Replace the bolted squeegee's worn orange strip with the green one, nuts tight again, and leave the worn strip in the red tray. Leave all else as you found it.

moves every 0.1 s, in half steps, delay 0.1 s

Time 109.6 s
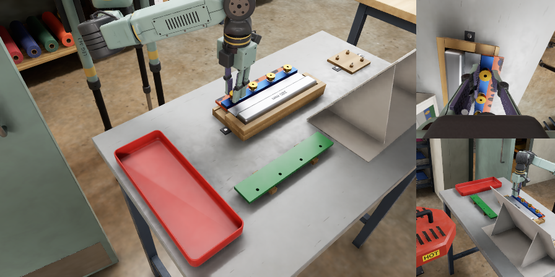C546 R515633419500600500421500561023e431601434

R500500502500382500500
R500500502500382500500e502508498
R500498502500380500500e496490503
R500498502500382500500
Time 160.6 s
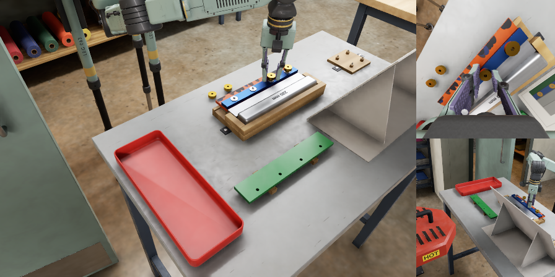C546 R543633440500600500600500491023e455592446

R500500500500382500500
R500500500500386500500
R500500500500386500500
R500500500500386500500
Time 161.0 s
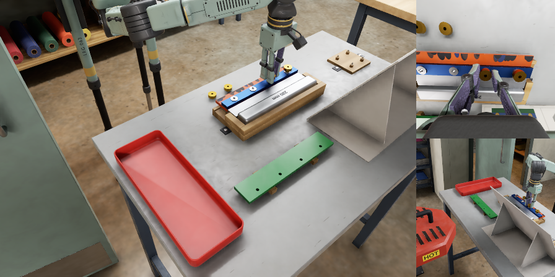C546 R543633440500600500570500571023e456595445

R500500500500386500500
R502500500500386500500
R502500500500384500500
R502500500500386500500
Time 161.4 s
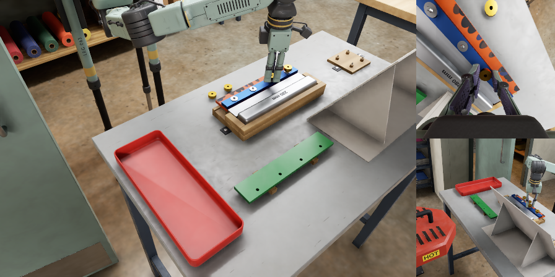C546 R543633440500600500492500600023e457598444

R500500500500384500500
R500500500500386500500
R500500500500384500500
R502500500500384500500
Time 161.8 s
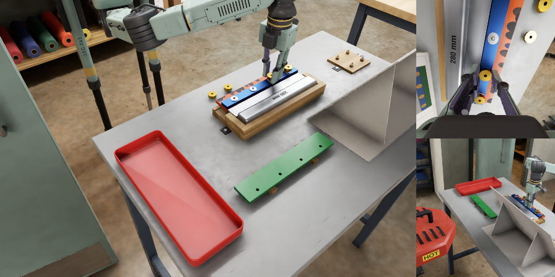C546 R543633440500600500418500557023e457600443

R502500502500384500500e500498502
R500500502500382500500
R500500502500384500500
R500500502500384500500
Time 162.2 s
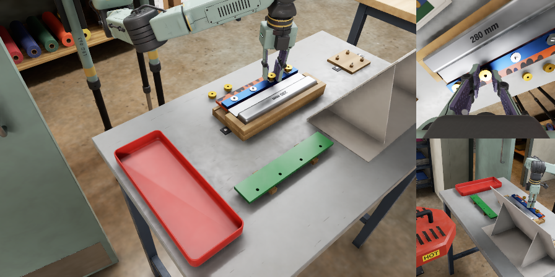C546 R543633440500600500403500474023e457601443

R500500502500384500500
R500500502500386500500
R500500502500382500500
R500500502500410500500
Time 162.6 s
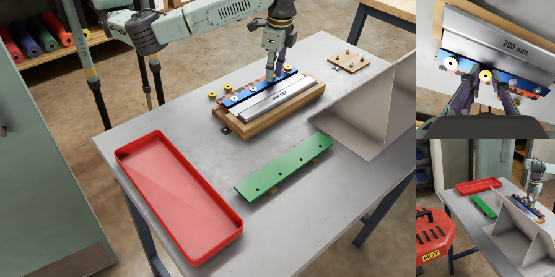C546 R543633440500600500458500409023e458603443

R500500502500458500500
R500500502500488500500
hold
hold
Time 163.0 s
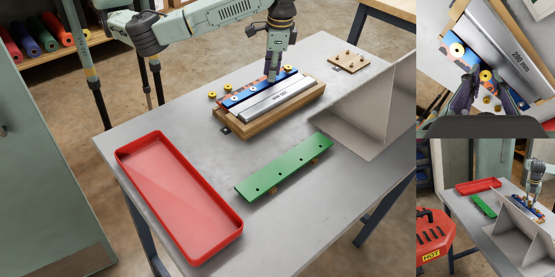C546 R543633440500600500487500401023e458604443

R500500502500500500510
R500500502500500500509
hold
hold
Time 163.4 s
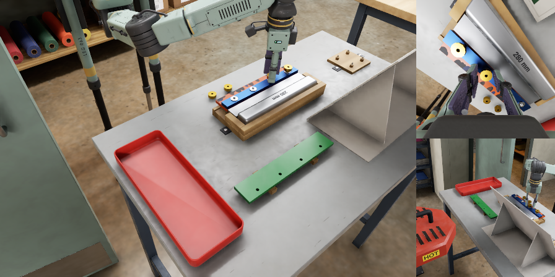C546 R543633441500600500487500401034e459604443

R500500498500514500500
R500500500500536500500
R500500500500564500500
R500500500500594500500
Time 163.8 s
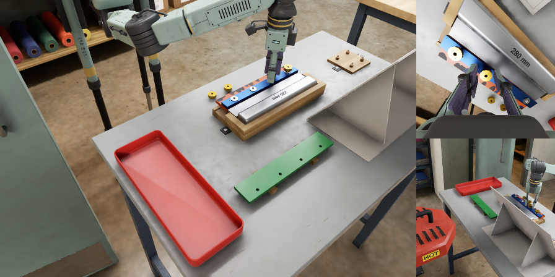C546 R543633441500600500469500405033e458603443

R500500500500612500500
R500500500500614500500
R500500500502618500500
R500500500502616500500
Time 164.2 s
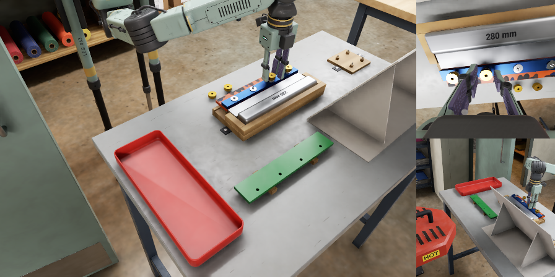C546 R543633441500600500409500459033e458601443

R500500498500616500500
R500500500500616500500
R500500500500618500500
R500500500500616500500
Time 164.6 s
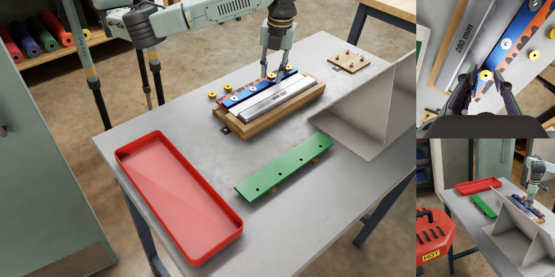C546 R543633440500600500410500545033e457599444

R500500500500616500500
R500500500500614500500
R500498500500616500500
R498500500500618500500
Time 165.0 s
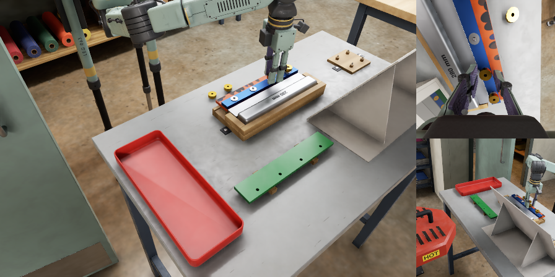C546 R543633440500600500478500597033e456596445

R500500500500614500500
R500500500500616500500
R500500500500616500500
R500500500500618498500
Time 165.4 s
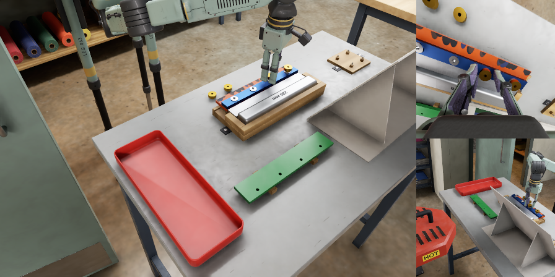C546 R543633440499600500561500579033e456593446

R500500500500616500500
R500500500500616500500e500496502
R500498500500618500500
R500500500500616500500e498494502
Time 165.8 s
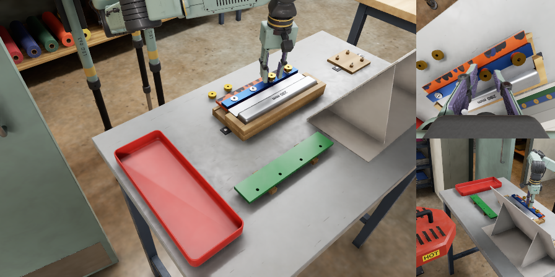C546 R543633441500600500600500504033e455590447

R500500500500618500500e500506498
R500502500500618500500
R500500500500614500500
R500498500500616500500
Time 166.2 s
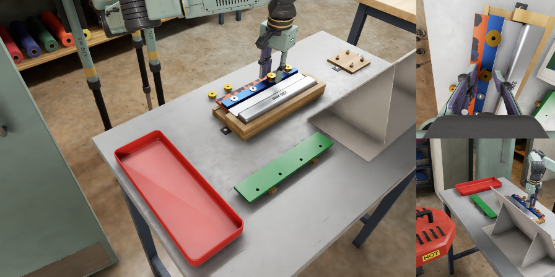C546 R543634440500600500566500425033e455590447

R500500500500592500500
R500500500500542500500
R500500500500510500500
hold
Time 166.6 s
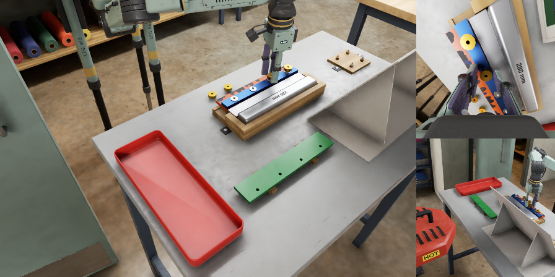C546 R543633441500600500520500402033e454587449

hold
hold
R500500500500500500482
hold
hold
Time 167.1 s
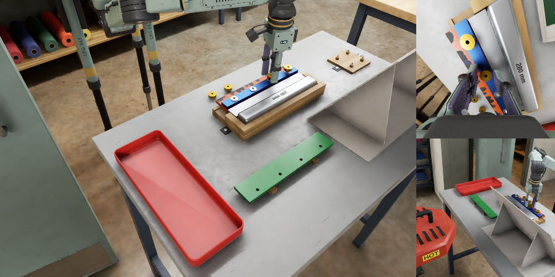C546 R543633440500600500520500402029e454587449

hold
hold
hold
hold
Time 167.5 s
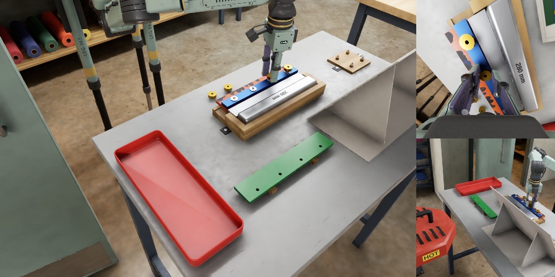C546 R543633440500600500520500402024e454587449

hold
R500500502500496500500
R500500502500476500500
R500500502500452500500
